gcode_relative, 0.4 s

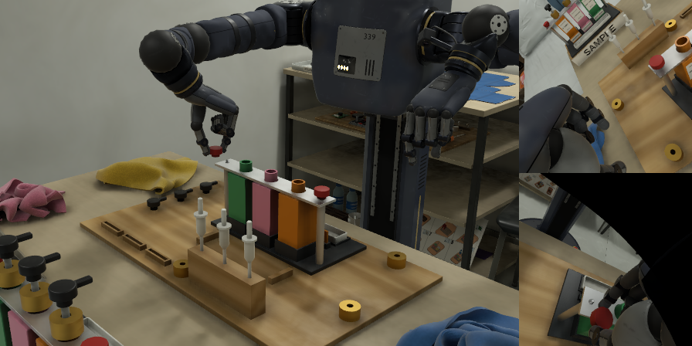R 549 -63 977, 0 1 -100, -91 40 1, 10, tips 15 29 124, 16 63 125, 7 45 63, -10 43 56, -22 42 51. L 480 329 1027, 0 0 -100, -97 26 0, 26, tips 15 -18 124, 15 -75 125, 6 -43 74, -10 -41 66, -22 -39 59. Base. Camera 1445 732 1371, -74 -57 -35, -61 79 0

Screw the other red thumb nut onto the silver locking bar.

T1 G91 G1 X-23.3 Y3.0 Z-9.8 A-0.2 B0.1 C11.0 S0.0
T1 M100 (thumb) 0.1 -1.3 1.0
T1 M100 (index) 0.4 1.4 1.0
T2 G91 G1 X0.0 Y0.0 Z0.0 A0.0 B0.0 C0.0 S25.9
